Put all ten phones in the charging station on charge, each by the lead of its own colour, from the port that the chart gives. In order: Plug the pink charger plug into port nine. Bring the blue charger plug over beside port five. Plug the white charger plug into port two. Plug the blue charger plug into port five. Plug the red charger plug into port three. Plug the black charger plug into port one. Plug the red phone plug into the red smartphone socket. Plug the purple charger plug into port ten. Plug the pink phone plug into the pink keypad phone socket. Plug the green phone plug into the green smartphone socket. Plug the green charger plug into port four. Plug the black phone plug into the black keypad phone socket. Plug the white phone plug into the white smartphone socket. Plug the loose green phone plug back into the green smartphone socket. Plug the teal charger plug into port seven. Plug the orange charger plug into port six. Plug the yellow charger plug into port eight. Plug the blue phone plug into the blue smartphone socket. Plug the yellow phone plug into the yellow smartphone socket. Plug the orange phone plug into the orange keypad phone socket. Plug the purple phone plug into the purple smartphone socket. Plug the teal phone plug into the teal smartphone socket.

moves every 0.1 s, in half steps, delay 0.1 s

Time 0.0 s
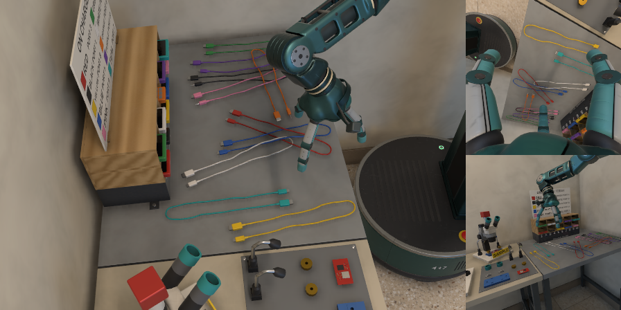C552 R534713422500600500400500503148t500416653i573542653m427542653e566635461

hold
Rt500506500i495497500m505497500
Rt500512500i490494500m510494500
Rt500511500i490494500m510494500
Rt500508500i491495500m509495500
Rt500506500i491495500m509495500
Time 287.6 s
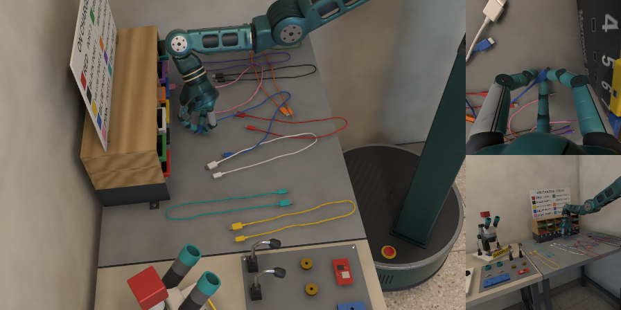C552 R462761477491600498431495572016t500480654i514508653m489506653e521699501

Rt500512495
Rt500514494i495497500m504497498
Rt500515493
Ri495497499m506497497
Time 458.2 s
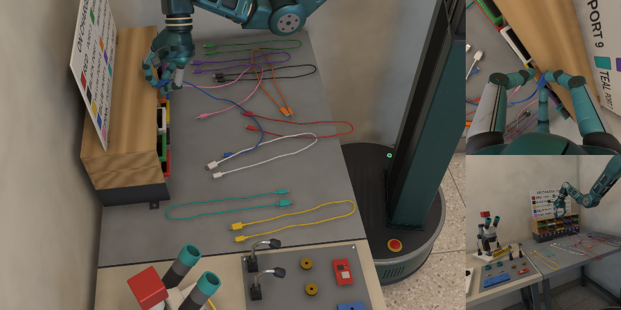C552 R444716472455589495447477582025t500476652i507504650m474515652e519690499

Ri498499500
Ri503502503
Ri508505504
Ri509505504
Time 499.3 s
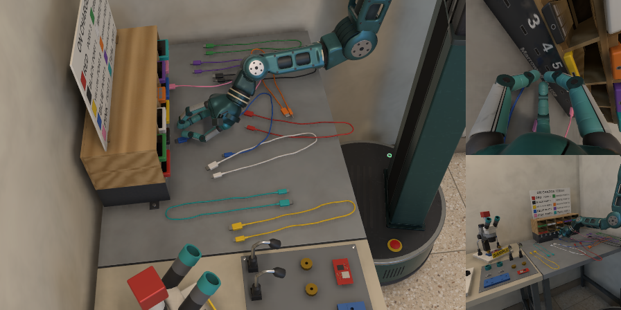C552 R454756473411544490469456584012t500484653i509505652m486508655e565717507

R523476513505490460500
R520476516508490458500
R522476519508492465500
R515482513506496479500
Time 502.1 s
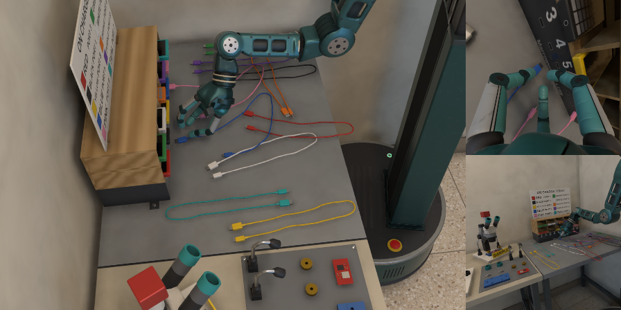C552 R454759473432571482444465575025t500476653i514508652m480512653e548712505

R491518495
R494516498
R496514499
R496508499
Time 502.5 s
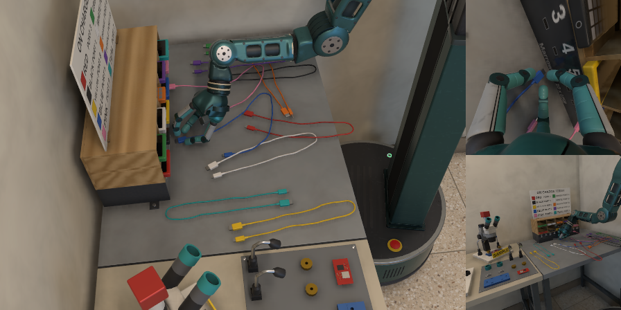C552 R451764472432571482443465574025t500476653i514508652m480512653e545712505

R498506499
hold
hold
hold
Rt500502501m502499500
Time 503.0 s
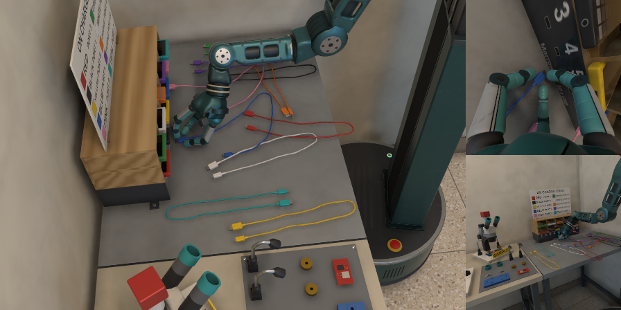C552 R451765471432571482443465574024t500477653i514508652m480512653e545711505

hold
Rt500502501m502499500
Rm502499500
Rm502499500
Rm502499500
Rm502499500
Rm502499500
Rm502499500
Rm503498500
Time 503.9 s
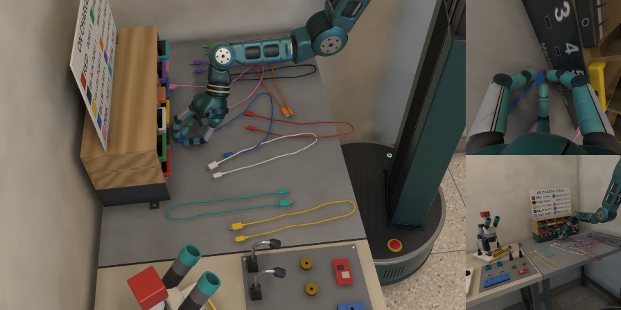C552 R451765471432571482443465574019t500479653i514508652m485509653e545712505

hold
hold
R504500501501498498500
R519500507503492490500
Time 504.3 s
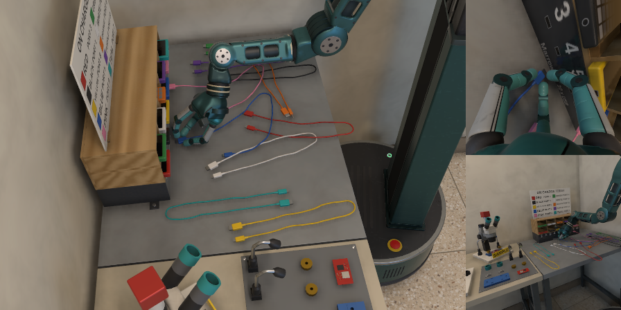C552 R451765471433572482443465574018t500479653i514508652m487508653e545712505

R532500513505488483500
R532500511507488481500
R524500509507490481500t500500501
R519500505507490481500
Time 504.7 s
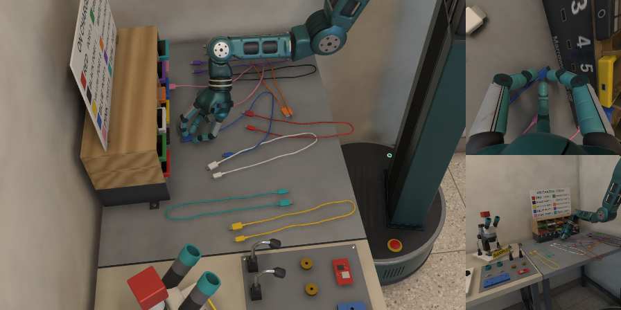C552 R458765474444580480433470568017t500480653i514508652m487508653e544711505

R519502507507492481500t500500501
R519502507508492477500
R521502506509492476500t500499500m501500500
R519502505511492476500
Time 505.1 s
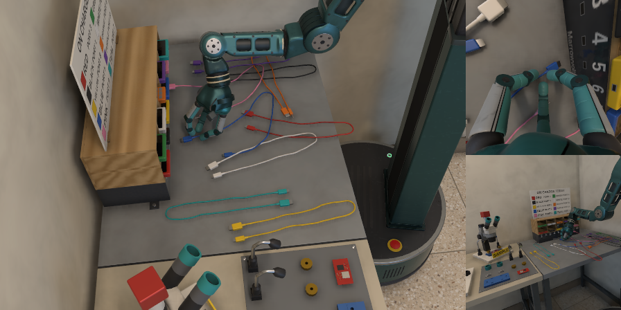C552 R462765475458589482425477562016t500482654i514508652m487507653e539708505

R519502505511492476500
R512500503506494485500
hold
Rt500499501
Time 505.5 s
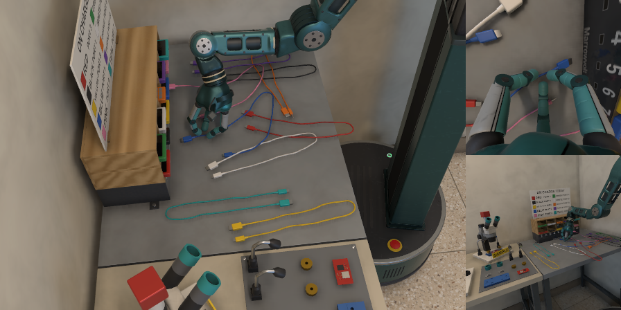C552 R465765476468594484420483557016t500481653i514508652m488507653e535706504

hold
Rt500496500i502501500m498501500
Rt500497500
Rt500497500i502501500m498501500
Rt500497500i502501500m498501500
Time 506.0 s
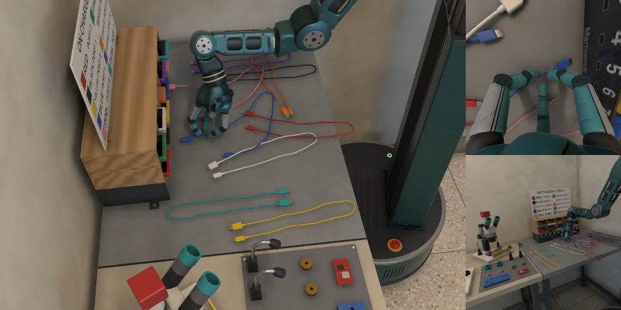C552 R465765476468594484420483557022t500478653i516509652m485509653e535706504

Ri502501500m498501500
Rt500497500i502501500m498501500
Rt500497500i502501500m498501500
Rt500496500i502501500m498501500
Rt500496500i502501500m498501500
Rt500496501i502501500m498501500
Ri502501499
Rt500498502i502501500
Rt500501502i503501500
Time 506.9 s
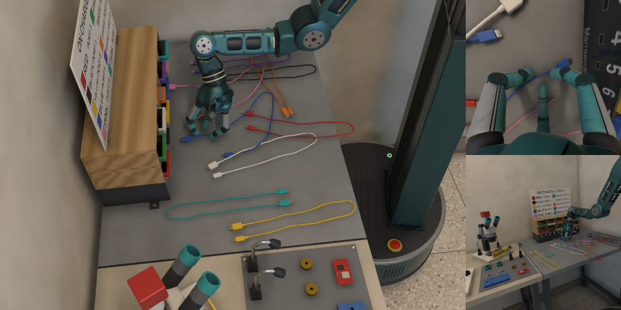C552 R465765476468594484420483557030t500475653i520512652m482511653e535706504

Rt500502502i507504501
R498496499t500502501
R498486501t500501500i507504501
R493470509t500500499i505503500
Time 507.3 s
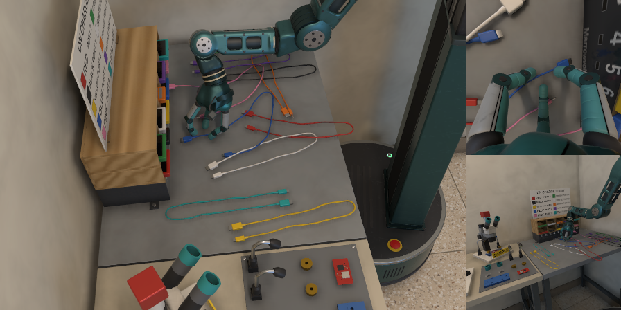C552 R465764476468594484420483557034t500477654i527515653m482511653e535706504

R493456519t500500499
R490452522t500501499
R491462516t500501499
R493480509
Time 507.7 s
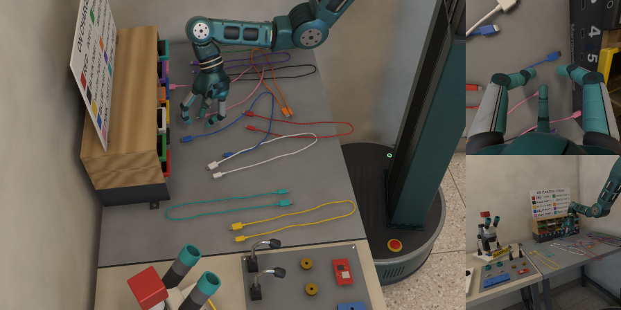C552 R463754480468594484420482558035t500478653i530517653m482511653e533705505

hold
hold
hold
Rt500506500m505497500
hold
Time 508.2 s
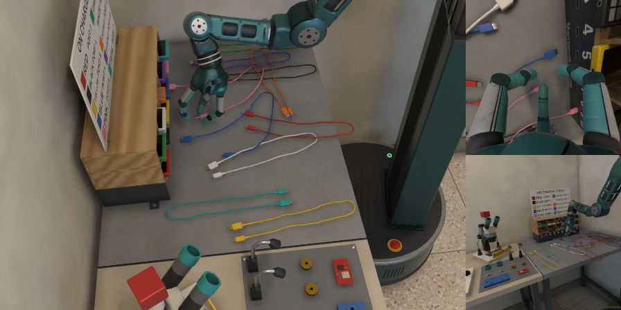C552 R463754480468594484420483558034t500479653i530517653m482510653e532705505

hold
hold
hold
hold
hold
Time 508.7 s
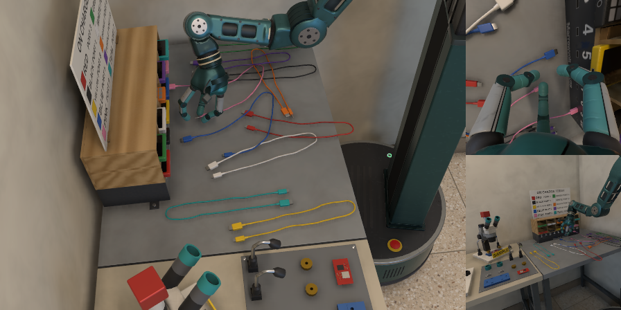C552 R463754480468594484420483557028t500484653i530517653m486508653e532705505

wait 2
R500498500
R500496500498502506500
R500494500498506516500
R502490501495508524500
R504484499495508526500
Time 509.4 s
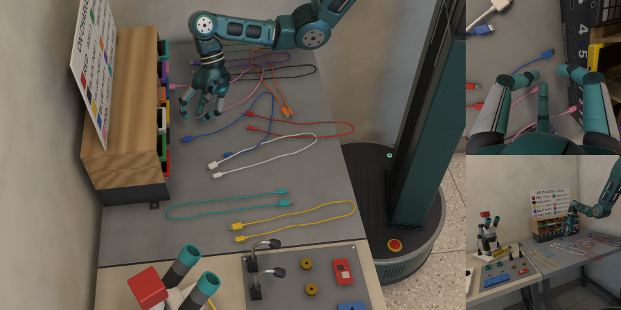C552 R463753480459590484424476561028t500484653i530517653m487508653e538708506

R504484501496506520500
R502492501499502510500
hold
hold
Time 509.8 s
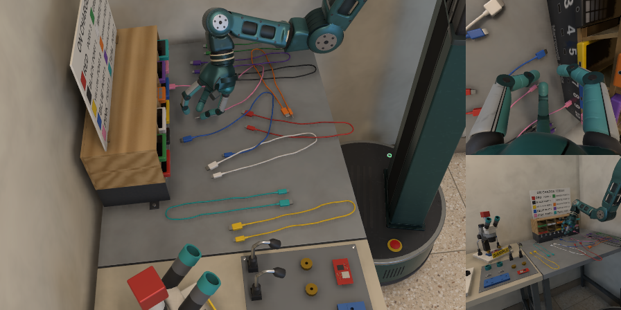C552 R463750480450585484428470563028t500484653i530517653m487508653e543711507

hold
hold
hold
R500502500e504490501
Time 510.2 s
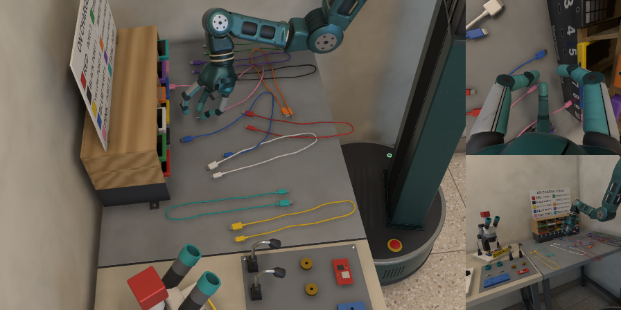C552 R463751480450585484428470563028t500484653i530517653m487508653e543711507

Re506480502
R500500500e508474500
Re506474502
Re506476502
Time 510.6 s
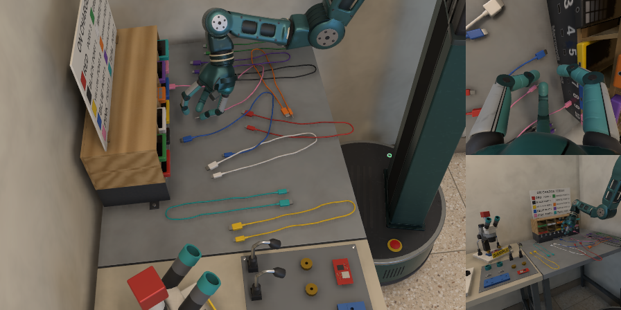C552 R463750480450585484428470563028t500484653i530517653m487508653e544706507

R502500501
hold
hold
hold
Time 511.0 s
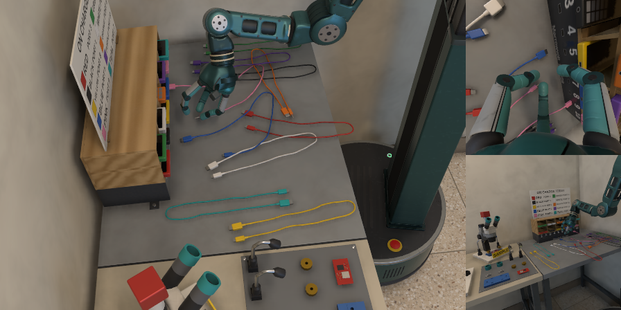C552 R463751480450585484428470563028t500484653i530517653m487508653e544704507

R510496474501498498500
R522494444502496494500
R531494419505494481500
R534494408510492465500
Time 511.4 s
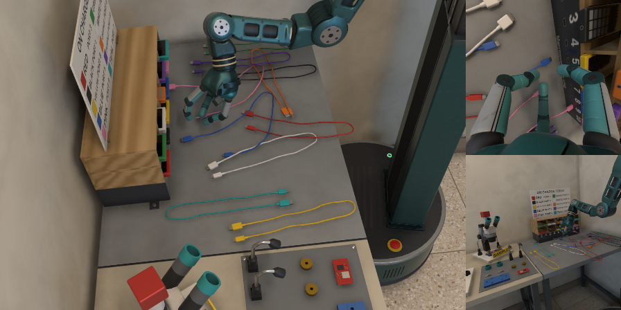C552 R467750470456589484425474560028t500484653i530517653m486508653e543703503

R530494407515490454500
R526498416520488452500
R519504439518490459500
R514510465510496472500
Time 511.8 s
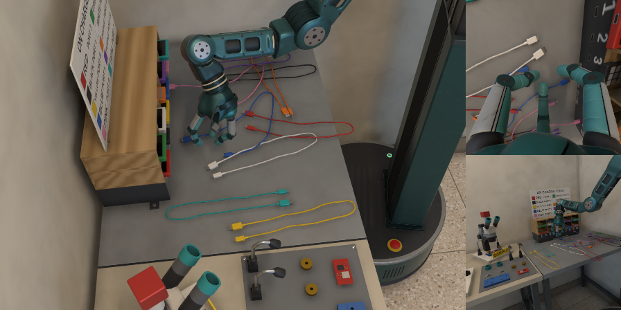C552 R474750452490599496415493552028t500484653i530517653m487508653e528692490

R508508486504498485500
R503502497
R500500500
hold
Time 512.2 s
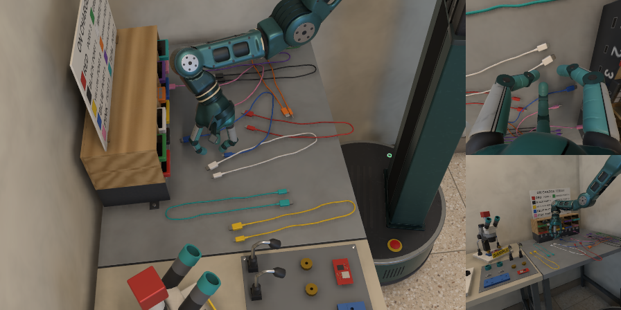C552 R475751451494600497414497551028t500484653i530517653m487508653e524688487

hold
hold
hold
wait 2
R500522500
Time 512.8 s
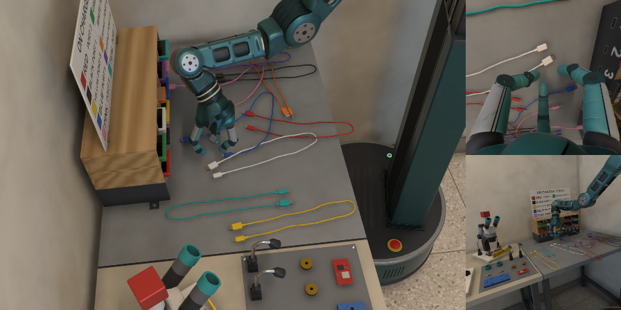C552 R475751451494600496414497551028t500484653i530517653m487508653e524688487

R501544498500498500500
R501554498
R501552498500496500500
R501542498
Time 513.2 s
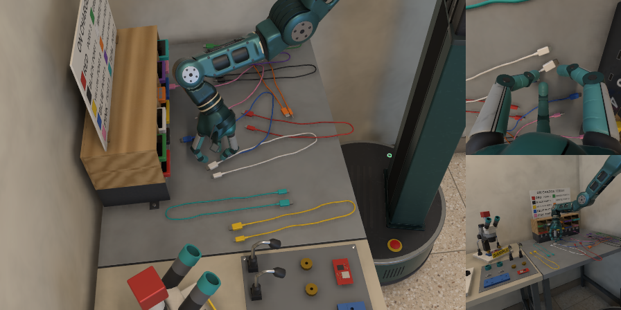C552 R475762451494600496413497550028t500484653i530517653m487508653e522686486

R502528501
R500516500
R500510500
hold
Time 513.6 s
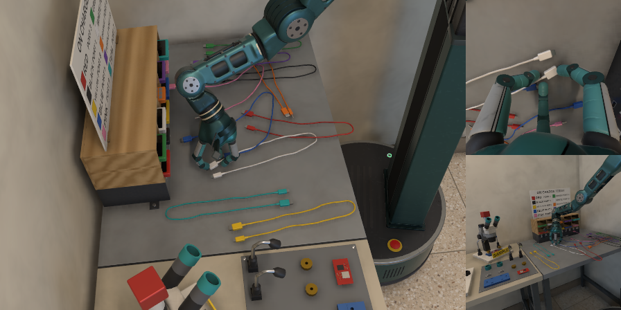C552 R475766451494600496413497550028t500484653i530517652m487508653e520683485

R502504501
hold
hold
Ri501501501
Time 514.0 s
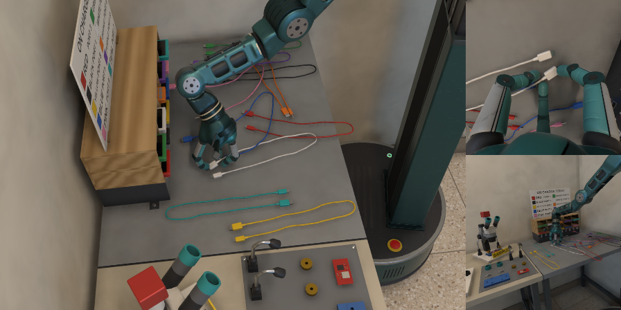C552 R475766451493600496413496550027t500484653i530517652m487508653e520683485

hold
Ri502501502
hold
hold
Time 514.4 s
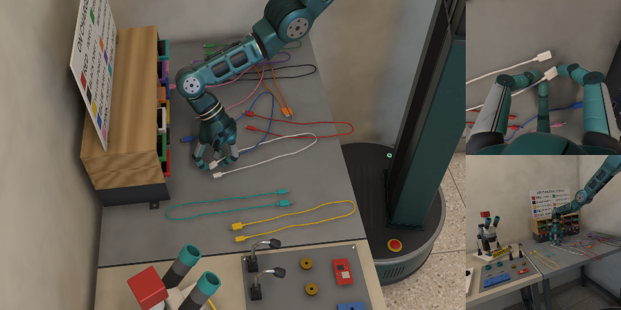C552 R475766451493600496413496550029t500484653i531518653m487508653e520683485

Ri500500501
R502502501499500502500i498499499m499500500
Ri497498498
Ri498499498
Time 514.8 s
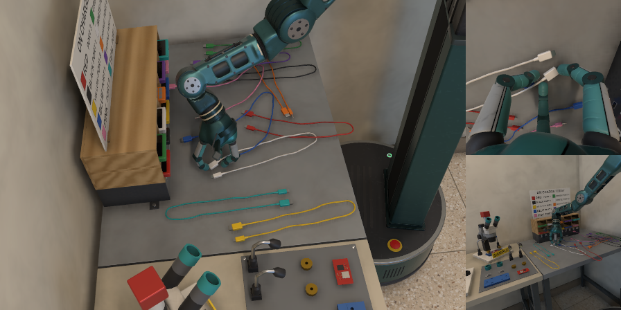C552 R475766451493600496413496550027t500484652i530517653m487508652e521685486

Ri499499498m498501500
R499502502i500500499
Ri501500500
Rt500499501
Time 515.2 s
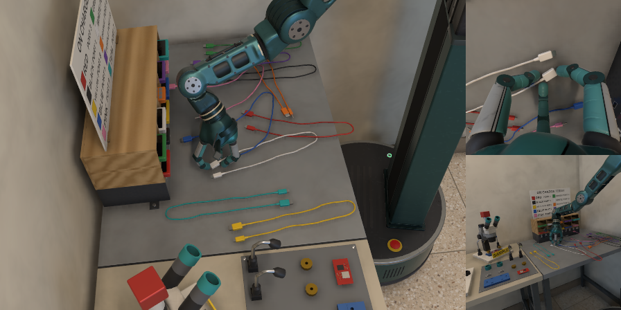C552 R475766451493600496413496550028t500484652i530517652m485508652e521685486

Rt500503500i501500501m505497500
Rt500507500
Rt500507500m505497500
Rt500507499m505497500
Rt500508499m505497500
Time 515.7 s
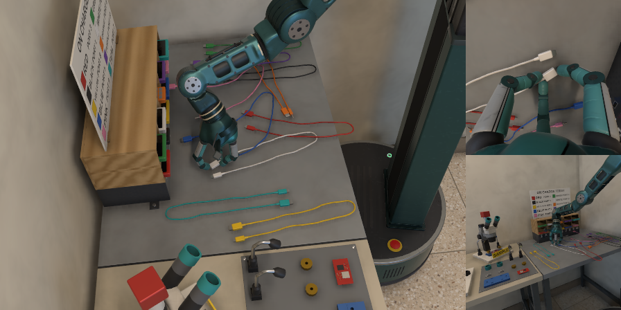C552 R475766451493600496413496550021t500491653i530518652m490506653e521685486

Rt500508498m505497499
Rt500508498m507496498
Rt500507497m509495495
Rt500506495m510494494
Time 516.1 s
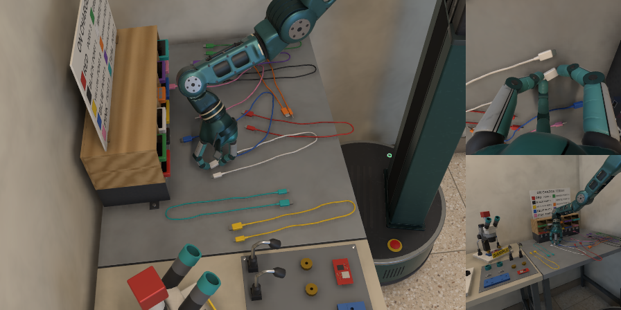C552 R476766451493600496413496550019t500492654i530518652m491505654e521685486

hold
hold
Rt500500499m505497497
Ri498499500
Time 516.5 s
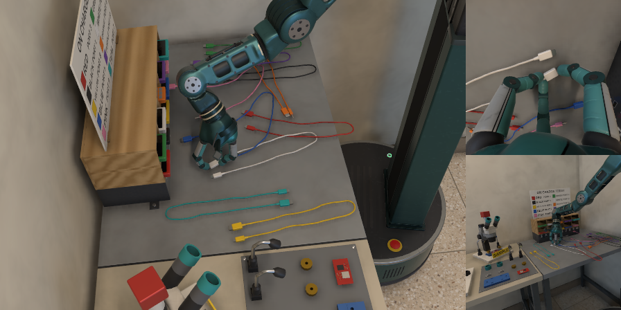C552 R475766451493600496413496550020t500491652i531518652m491505653e521685486

hold
Rt500502500i497498500
Rt500504500i496498500
Rt500505500m505497497
hold
Rt500501498i500500499
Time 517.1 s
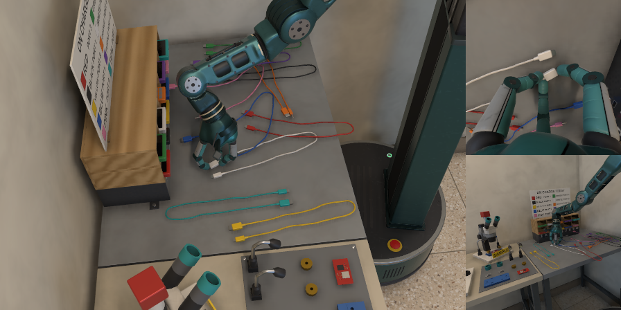C552 R475766451493600496413496550019t500491654i530518653m491505653e521685486

Rt500501497i500500498
R500504500t500500497m505497497
Rt500502497i499499499
Rt500504498i498499500
Rt500506499i497498501
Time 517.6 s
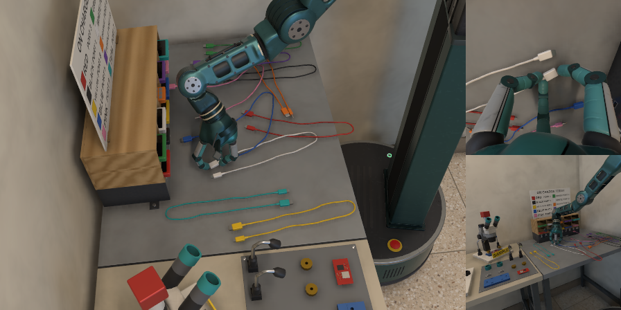C552 R475766451493600496413496550020t500490651i531518652m492505652e521685486

R501496498
R498492499
R496486499
R494482498t500501500i501501500
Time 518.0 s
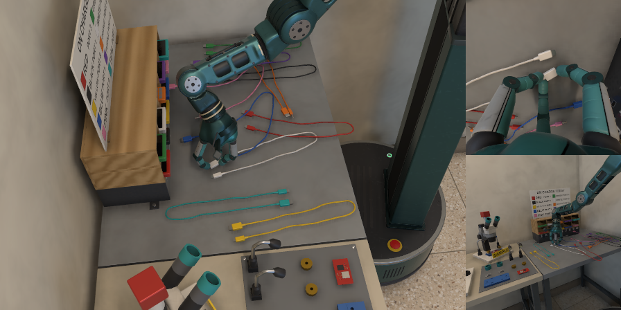C552 R475765451493600496413496550018t500491652i529516653m491505652e522685486

R495480496
R495480496
R495486496t500503499
Rt500504498
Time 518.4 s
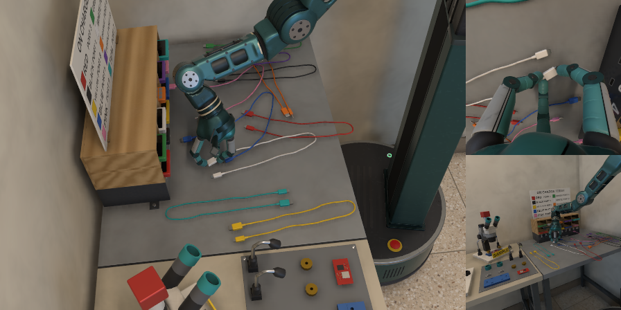C552 R474761450493600496413496550019t500490653i530517653m492505652e521685486

Rt500505498m504498497
hold
hold
hold
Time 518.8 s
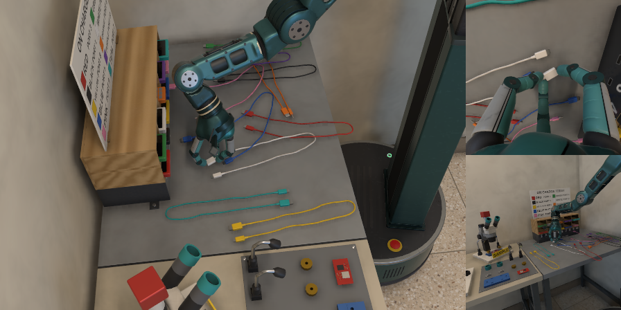C552 R474761450493600496413496550019t500491653i530517653m492505652e521685486

hold
hold
hold
hold
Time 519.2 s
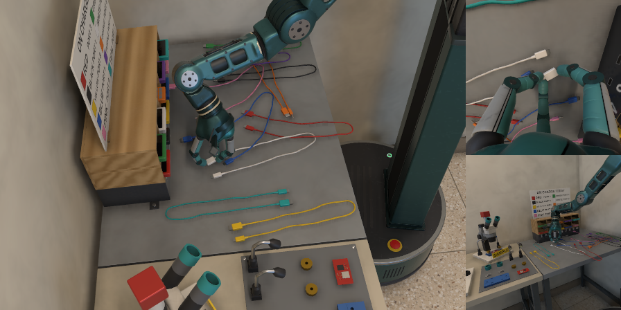C552 R474761450493600496413496550019t500491653i530517653m492505652e521685486

hold
hold
Rt500500499i495497501
hold
